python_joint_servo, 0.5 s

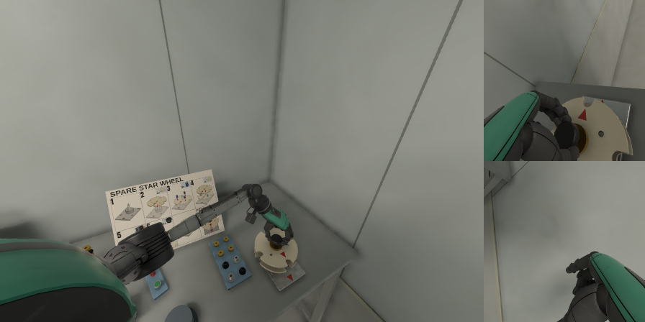R joints -30 23 78 130 68 -87 -45, 211 -566 1134, 17 -33 -93, 98 15 13, 64, tips 15 -7 124, 15 101 125, 6 44 74, -10 41 66, -21 39 60. L joints 43 31 -42 76 76 -72 -54, 519 128 958, 0 0 -100, -24 97 0, 34, tips 16 -22 124, 24 -70 125, 6 -72 125, -10 -43 56, -22 -42 51. Torso joints 397. Base. Head 28 25. Camera 86 44 1489, 80 42 -43, 47 -88 0
right.servo_j([-0.523, 0.401, 1.361, 2.269, 1.189, -1.516, -0.785])
right.gripper.move(0.064)
right.move_thumb(0.015, -0.007, 0.124)
right.move_index(0.015, 0.101, 0.125)
right.move_middle(0.006, 0.044, 0.074)
right.move_ring(-0.010, 0.041, 0.066)
right.move_little(-0.021, 0.039, 0.060)
left.servo_j([0.745, 0.543, -0.728, 1.335, 1.332, -1.256, -0.944])
left.gripper.move(0.034)
left.move_thumb(0.016, -0.022, 0.124)
left.move_index(0.024, -0.070, 0.125)
left.move_middle(0.006, -0.072, 0.125)
left.move_ring(-0.010, -0.043, 0.056)
left.move_little(-0.022, -0.042, 0.051)
torso.move(0.397)
base.move(0.000, 0.000, 0.000)
head.move(0.488, 0.436)

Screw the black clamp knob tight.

right.servo_j([-0.523, 0.402, 1.360, 2.268, 1.188, -1.516, -0.785])
right.move_thumb(0.015, -0.008, 0.124)
right.move_ring(-0.010, 0.041, 0.065)
left.servo_j([1.063, 0.258, -0.869, 0.696, 1.454, -1.708, -1.891])
left.gripper.move(0.019)
left.move_thumb(0.014, -0.045, 0.118)
left.move_index(0.023, -0.061, 0.123)
left.move_middle(0.007, -0.061, 0.122)
left.move_ring(-0.010, -0.043, 0.055)
